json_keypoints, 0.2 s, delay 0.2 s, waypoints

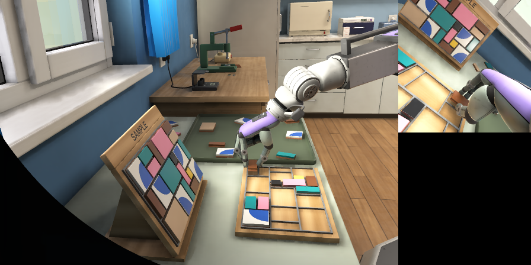R 724 247 823, 2 1 -100, 100 -6 2, 18, tips 15 30 122, 23 63 123, 6 63 123, -8 29 65, -17 31 56. Base. Camera 777 1093 1205, 9 -94 -33, -100 -8 -4
{"arm": {"points": [720.9, 245.7, 943.0, 704.4, 248.2, 822.6, 742.7, 245.9, 823.4], "thumb": [15.0, 29.6, 121.8], "index": [23.3, 63.2, 122.9], "middle": [5.8, 63.0, 123.1], "ring": [-7.6, 29.0, 64.5], "little": [-16.6, 30.8, 56.5]}, "base": [0.0, 0.0, 0.000]}

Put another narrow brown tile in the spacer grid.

{"arm": {"points": [711.6, 251.8, 932.5, 709.5, 249.3, 811.9, 733.3, 247.8, 813.9], "thumb": [16.0, 41.9, 117.5], "index": [22.6, 57.3, 122.1], "middle": [5.6, 56.6, 120.8], "ring": [-7.9, 29.3, 63.2], "little": [-15.9, 30.8, 57.1]}, "base": [-0.3, -0.5, 0.000]}
